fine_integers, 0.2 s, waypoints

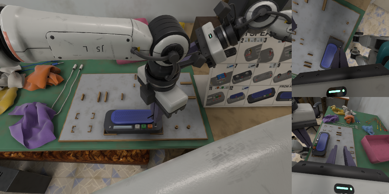R 454 -221 186, 31 71 -63, 93 -38 3, 26. L 319 -128 122, 0 0 -100, -98 -20 0, 2. Base. Head -21 54. Camera 138 -26 513, 55 -21 -81, -35 -94 0
45417,-22142,18599,-20522,-14043,-10081,2605,31932,-12850,12230,-24288,19918,-4,217,0,0,0,-3596,9445

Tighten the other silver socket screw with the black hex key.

45415,-22149,18601,-20537,-14068,-9967,2605,31862,-13037,12230,-28266,13698,-2,0,-1,0,-10,-3726,9385
